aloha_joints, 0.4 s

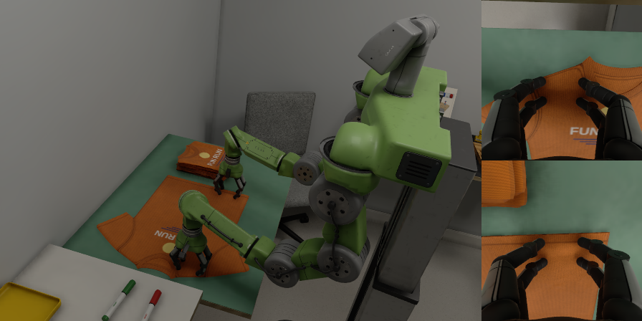R joints 8 -9 64 40 140 118 -55, 519 -260 23, 0 0 -100, -99 -13 0, 50, tips 18 -33 146, 18 33 147, -18 33 147, -18 -33 147. L joints -7 -17 52 69 132 132 -34, 462 152 23, 0 0 -100, 99 14 0, 50, tips 18 33 147, 18 -33 147, -18 -33 147, -18 33 147. Torso joints 704. Base. Camera 59 921 1001, 28 -79 -54, -91 -40 10
[-0.119, -0.291, 0.907, 1.211, 2.298, 2.305, -0.586, 0.39, 0.018, 0.033, 0.147, 0.018, -0.033, 0.147, -0.018, -0.033, 0.147, -0.018, 0.033, 0.147, 0.140, -0.150, 1.125, 0.702, 2.443, 2.062, -0.968, 0.39, 0.018, -0.033, 0.146, 0.018, 0.033, 0.147, -0.018, 0.033, 0.147, -0.018, -0.033, 0.147, 0.704, 0.000, 0.000, 0.000]

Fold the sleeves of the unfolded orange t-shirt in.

[-0.118, -0.274, 0.868, 1.207, 2.327, 2.261, -0.557, 0.40, 0.018, 0.034, 0.147, 0.018, -0.033, 0.147, -0.018, -0.033, 0.147, -0.018, 0.033, 0.147, 0.140, -0.133, 1.086, 0.698, 2.464, 2.025, -0.948, 0.40, 0.018, -0.033, 0.146, 0.018, 0.033, 0.147, -0.018, 0.033, 0.147, -0.018, -0.033, 0.147, 0.704, 0.000, 0.000, 0.000]
